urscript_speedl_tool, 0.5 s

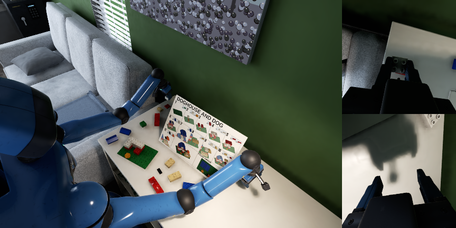R 378 904 450, 32 94 12, 77 -33 54, 73. L -25 905 1044, 24 94 24, 70 0 -71, 30. Base. Camera 978, 0 72 70, 100 0 0

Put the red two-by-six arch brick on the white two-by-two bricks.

speedl(in_tool([-0.001, 0.003, -0.006, 0.00, 0.00, 0.00]), a=5) # right
rq_move(56) # right
speedl(in_tool([0.004, 0.001, -0.008, 0.00, 0.00, 0.00]), a=5) # left
rq_move(252) # left
set_base([0.000, 0.000, 0.000])
